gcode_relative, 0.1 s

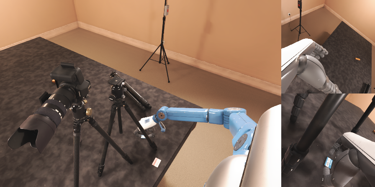R 654 -497 818, -1 0 -100, 84 55 -1, 28, tips 23 32 155, 23 101 156, 9 62 105, -14 57 94, -31 55 85. L 811 249 1698, 31 -77 -56, -72 -58 39, 136, tips 21 15 175, 30 -148 177, 6 -149 178, -18 -150 173, -40 -147 146. Camera 202 214 1980, 43 -62 -65, -81 -58 1

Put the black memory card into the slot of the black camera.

T1 G91 G1 X3.3 Y0.1 Z-4.5 A0.0 B0.0 C0.0 S27.4
T2 G91 G1 X0.0 Y-0.1 Z0.0
